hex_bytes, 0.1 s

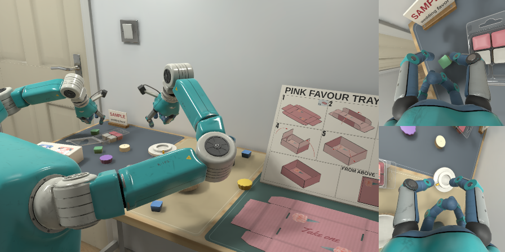R -103 402 1115, -32 83 47, 83 0 56, 43, tips 0 -28 123, 28 0 123, 0 28 123, 17 0 79. L -386 482 1357, 12 82 56, 97 1 -22, 43, tips 0 29 123, 28 0 123, 0 -28 123, 17 0 79. Base. Camera 540, -1 35 94, 100 2 0

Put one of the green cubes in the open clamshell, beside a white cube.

800800800800800800A798008008008008008008008008008008008007E77E78517F77F180BA72800800800800800800800800800800800800800800800
